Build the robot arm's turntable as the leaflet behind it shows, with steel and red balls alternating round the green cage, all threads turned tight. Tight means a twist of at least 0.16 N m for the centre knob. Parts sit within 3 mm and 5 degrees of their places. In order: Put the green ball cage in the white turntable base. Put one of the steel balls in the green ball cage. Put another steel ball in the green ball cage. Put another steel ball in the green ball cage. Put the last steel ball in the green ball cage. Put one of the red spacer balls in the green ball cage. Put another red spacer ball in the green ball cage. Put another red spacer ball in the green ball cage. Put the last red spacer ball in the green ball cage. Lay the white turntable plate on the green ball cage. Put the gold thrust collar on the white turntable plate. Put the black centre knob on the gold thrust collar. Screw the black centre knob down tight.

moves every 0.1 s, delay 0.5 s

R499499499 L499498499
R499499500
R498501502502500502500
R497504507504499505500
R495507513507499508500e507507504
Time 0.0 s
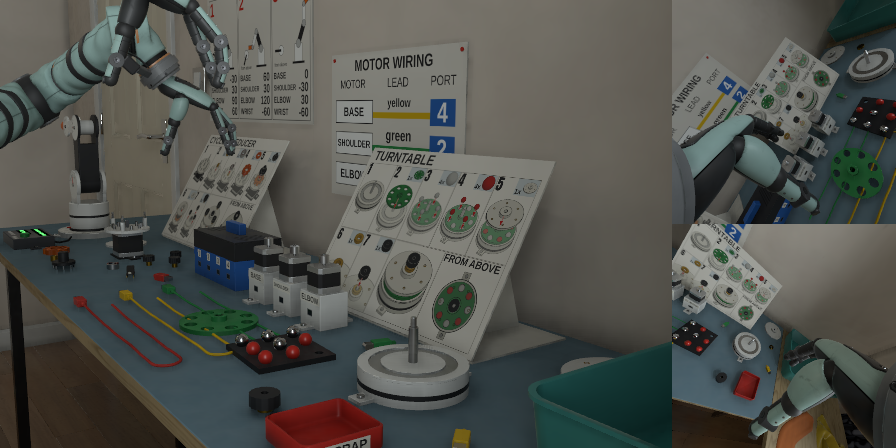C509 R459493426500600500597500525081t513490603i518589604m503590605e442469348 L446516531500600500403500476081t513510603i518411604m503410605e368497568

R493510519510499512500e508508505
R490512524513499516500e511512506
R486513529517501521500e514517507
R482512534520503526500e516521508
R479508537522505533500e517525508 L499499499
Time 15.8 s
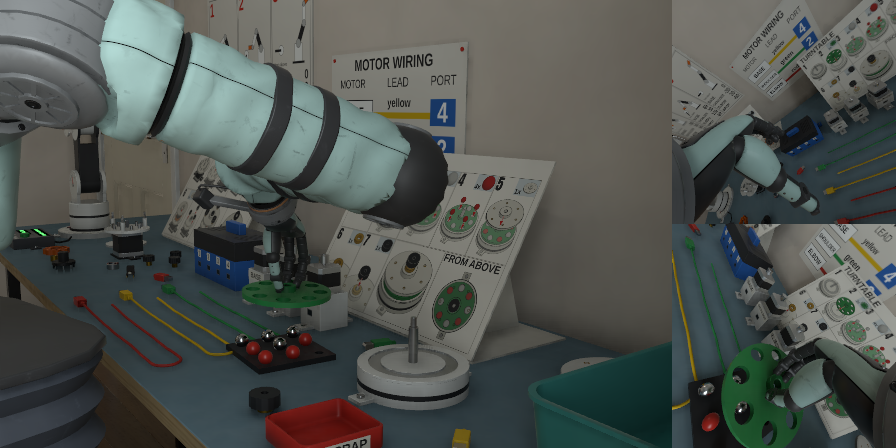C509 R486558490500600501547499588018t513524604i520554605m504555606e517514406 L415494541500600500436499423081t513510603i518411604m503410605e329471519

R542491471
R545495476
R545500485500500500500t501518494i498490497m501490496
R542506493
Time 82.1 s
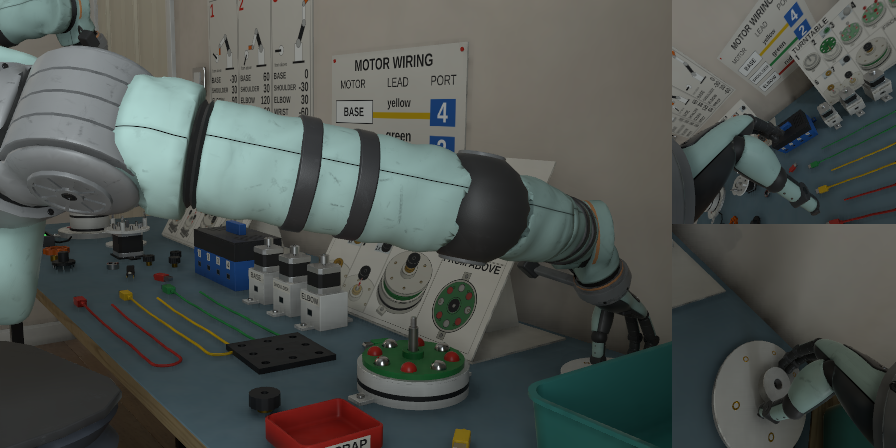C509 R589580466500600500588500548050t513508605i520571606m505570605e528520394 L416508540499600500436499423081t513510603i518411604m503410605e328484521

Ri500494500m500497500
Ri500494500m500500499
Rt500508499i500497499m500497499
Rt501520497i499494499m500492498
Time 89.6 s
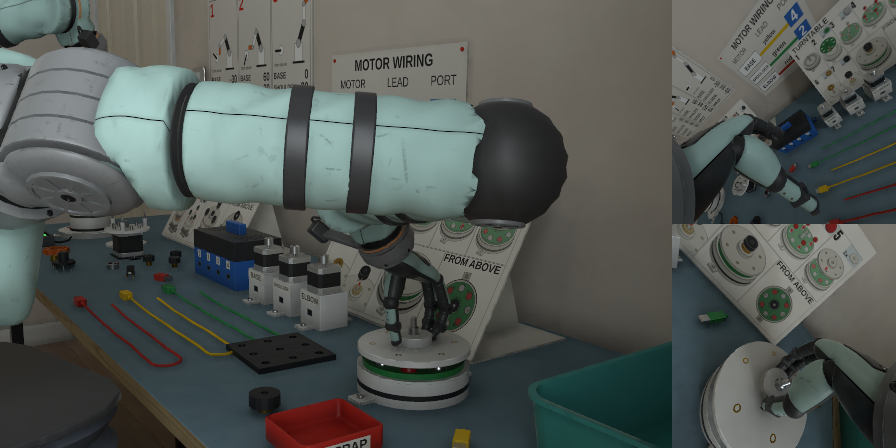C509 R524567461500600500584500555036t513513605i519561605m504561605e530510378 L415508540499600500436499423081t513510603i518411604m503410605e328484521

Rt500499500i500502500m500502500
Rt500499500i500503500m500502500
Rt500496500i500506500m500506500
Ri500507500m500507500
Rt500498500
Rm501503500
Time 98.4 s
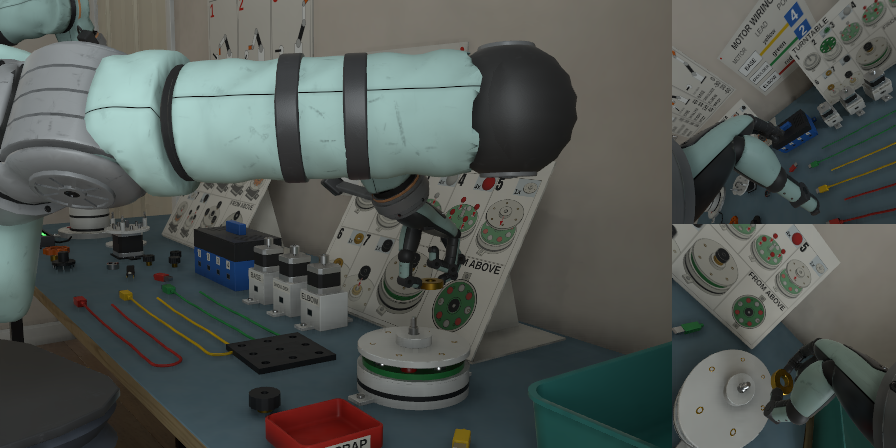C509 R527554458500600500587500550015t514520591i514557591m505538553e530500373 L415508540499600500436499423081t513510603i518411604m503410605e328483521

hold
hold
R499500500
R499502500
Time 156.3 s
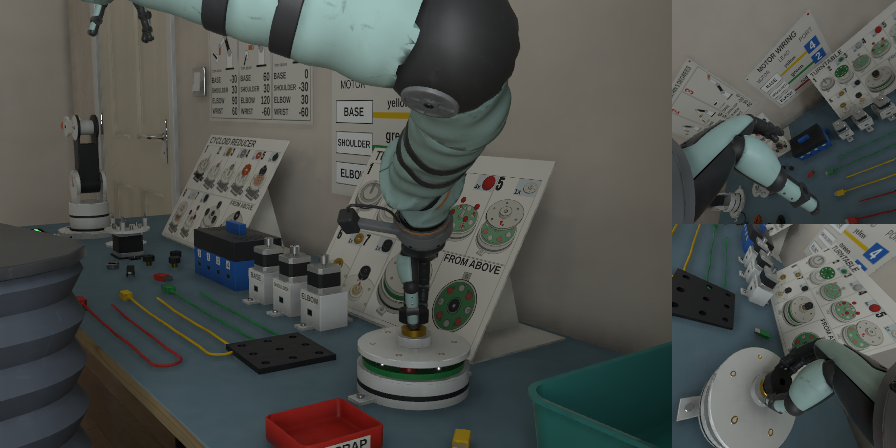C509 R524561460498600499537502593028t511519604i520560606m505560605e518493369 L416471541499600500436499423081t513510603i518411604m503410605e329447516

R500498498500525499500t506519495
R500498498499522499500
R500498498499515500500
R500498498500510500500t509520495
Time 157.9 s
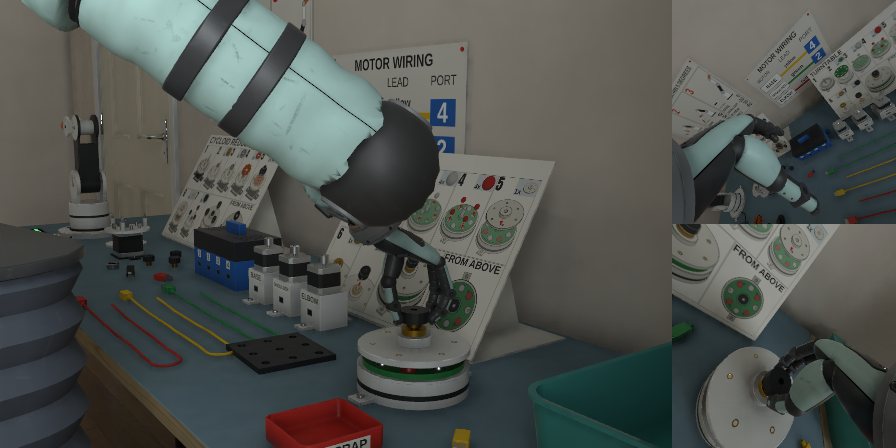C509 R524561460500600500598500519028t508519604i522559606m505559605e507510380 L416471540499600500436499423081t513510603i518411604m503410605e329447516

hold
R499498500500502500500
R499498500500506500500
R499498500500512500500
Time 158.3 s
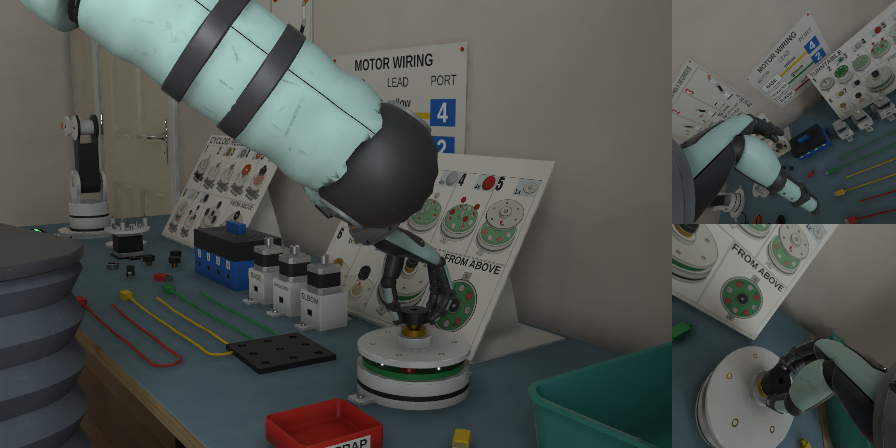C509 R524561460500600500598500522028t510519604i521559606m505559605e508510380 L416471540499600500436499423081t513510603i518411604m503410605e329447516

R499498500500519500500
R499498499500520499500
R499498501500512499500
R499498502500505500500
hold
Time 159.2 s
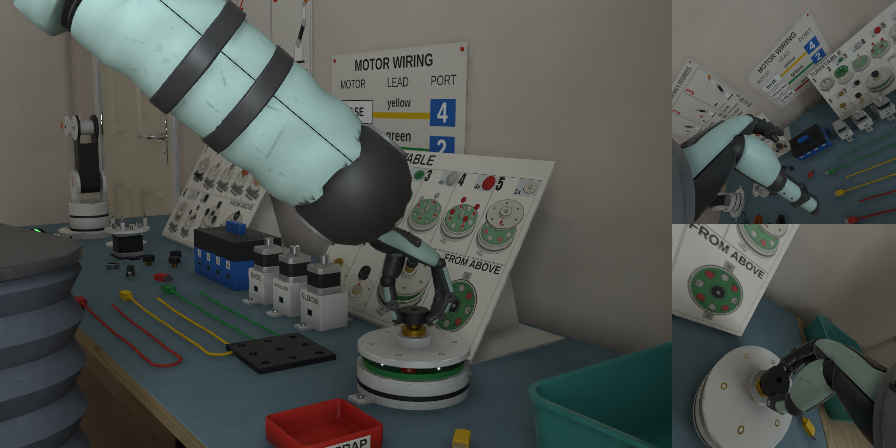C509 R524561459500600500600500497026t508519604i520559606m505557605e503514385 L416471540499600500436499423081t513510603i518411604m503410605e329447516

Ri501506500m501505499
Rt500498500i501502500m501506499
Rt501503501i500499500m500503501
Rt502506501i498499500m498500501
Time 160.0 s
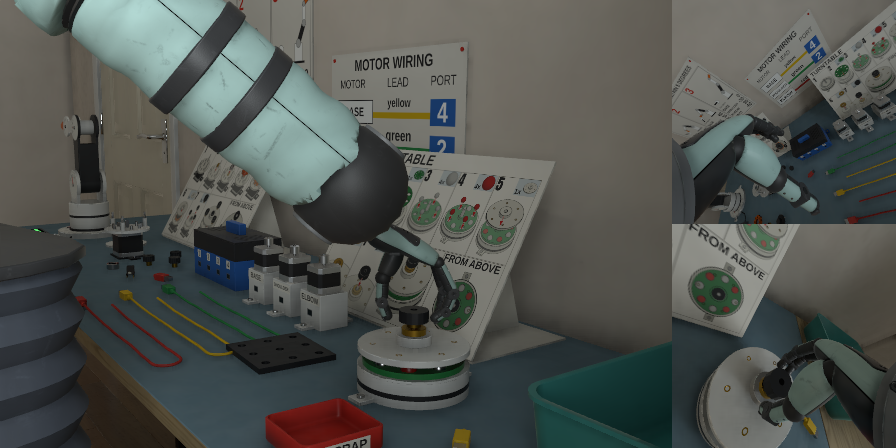C509 R524561460500600500600500495046t513508603i521568606m506566603e503514386 L415471541499600500436499423081t513510603i518411604m503410605e329447516

hold
R500489498t497496500i502501500m501505500
R500479496t497490500i502507500m501510500e505495498
R499472487500497500500t498486500i502512500m501515500e508493489
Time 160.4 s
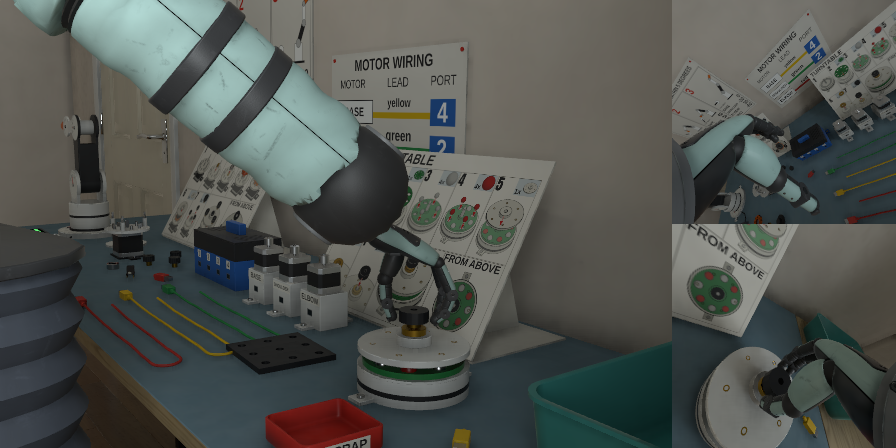C509 R524561460500600500600500495039t515514605i518567606m504563605e503515386 L415471541499600500436499423081t513510603i518411604m503410605e329447516

R499469477500494500500e510493477
R499470468500493500500t500493499e511491467
R498474461499492500500
R498475459499490500500
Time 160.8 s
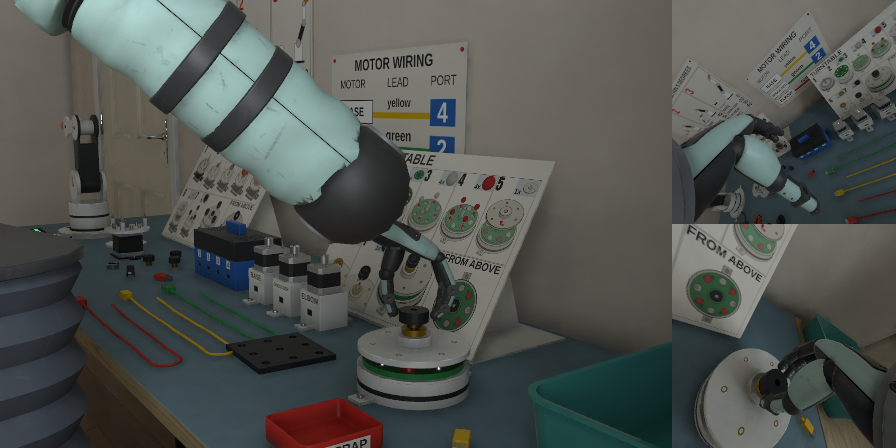C509 R524558460500600500600500495040t514513605i519567606m504565605e503514386 L415471541499600500436499423081t513510603i518411604m503410605e329447516

R499475459499490501500
R499476460499491501500
R499478463499492500500
R499482471499494500500
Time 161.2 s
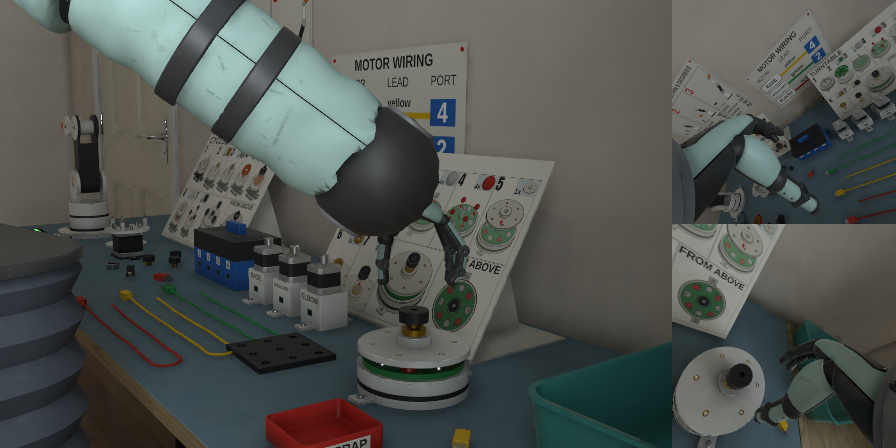C509 R524546449501600501600499504065t513501605i520578606m505578605e507511376 L415471541499600500436499423081t513510603i518411604m503410605e329447516

R499486479500496501500
R499492488500498501500
R499497496499499500500
hold
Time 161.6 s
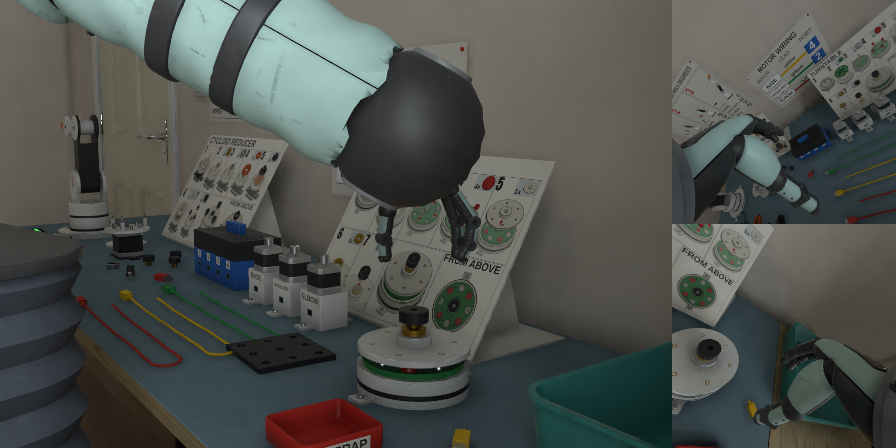C509 R523535430501600500598499520066t513500604i521579606m505579605e511501351 L415471540499600500436499423081t513510603i518411604m503410605e329447516

hold
hold
hold
hold
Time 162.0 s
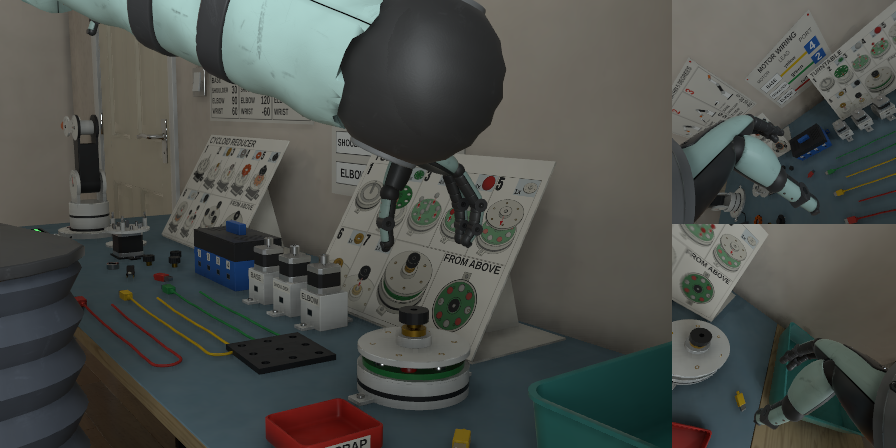C509 R523531424500600500597500524066t513500604i521579606m505579605e511496345 L415471540499600500436499423081t513510603i518411604m503410605e329447516

hold
hold
hold
hold
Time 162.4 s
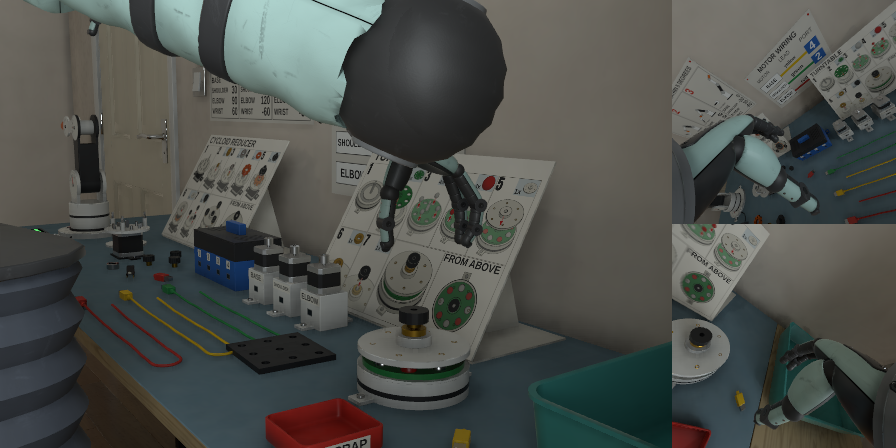C509 R523531425500600500597500524066t513500604i521579606m505579605e511496345 L416471540499600500436499423081t513510603i518411604m503410605e329447516

hold
hold
hold
hold
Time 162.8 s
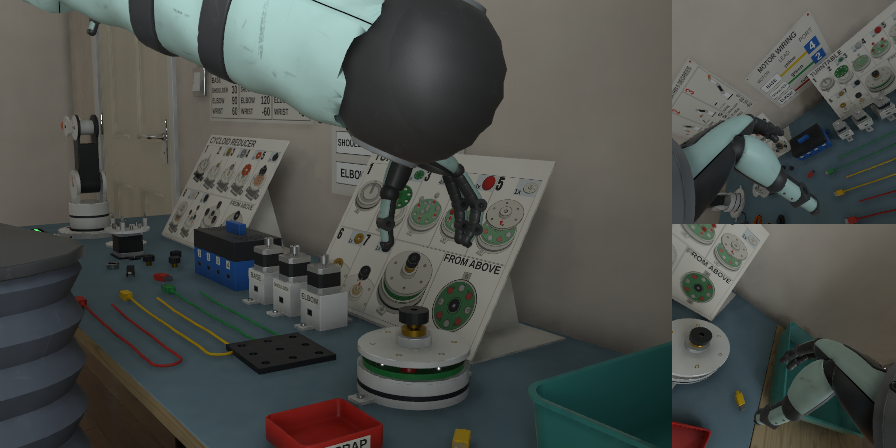C509 R523531425500600500597500524066t513500604i521579606m505579605e511496345 L416471540499600500436499423081t513510603i518411604m503410605e329447516

hold
hold
hold
hold
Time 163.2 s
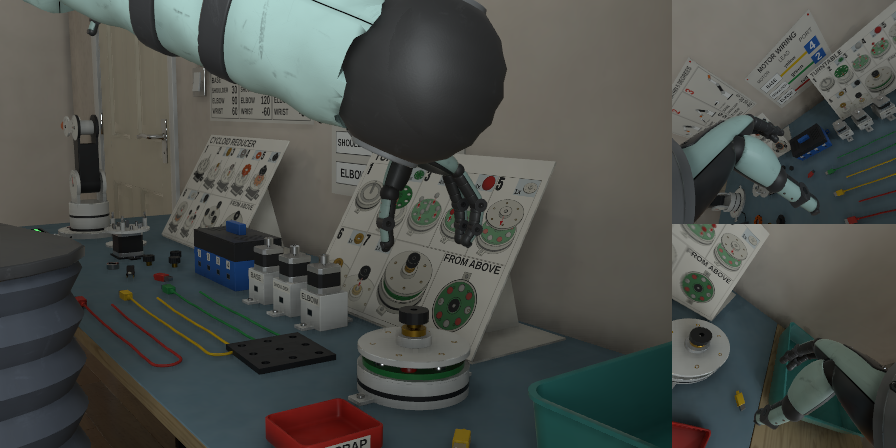C509 R523531425500600500597500524066t513500604i521579606m505579605e512496345 L416471540499600500436499423081t513510603i518411604m503410605e329447516

done
